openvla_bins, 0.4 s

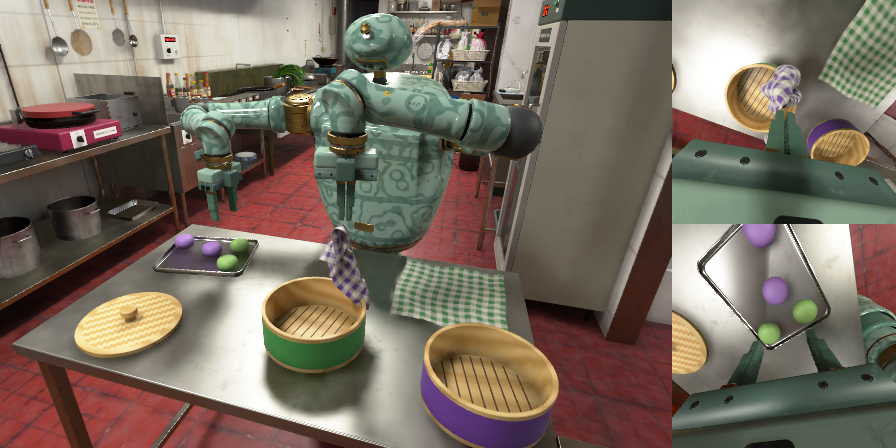R -291 -34 1044, -1 91 42, 44 -37 82, 60. L 18 -21 757, -2 91 43, 100 5 -7, 3. Base. Camera 554, 1 -91 -42

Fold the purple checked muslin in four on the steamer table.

128 128 128 128 128 128 140 128 128 128 128 128 128 10 88 100 138
